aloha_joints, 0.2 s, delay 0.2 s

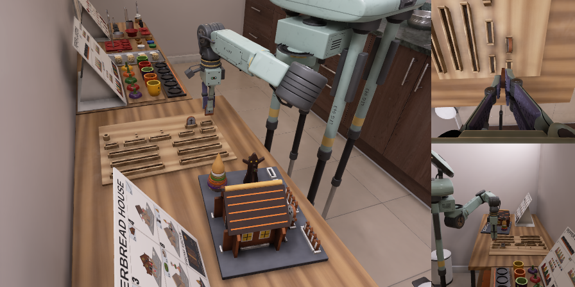R joints -44 107 66 137 61 92 -75, 477 -149 101, 0 0 -100, -39 -92 0, 7. Torso joints 575. Base. Camera 1081 579 618, -53 -61 -59, -77 64 3
[-0.763, 1.874, 1.157, 2.393, 1.068, 1.611, -1.301, 0.06, 0.575, 0.000, 0.000, 0.000]

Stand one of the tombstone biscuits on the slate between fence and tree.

[-0.932, 1.775, 1.076, 2.426, 1.055, 1.725, -0.891, 0.07, 0.575, 0.000, 0.000, 0.000]
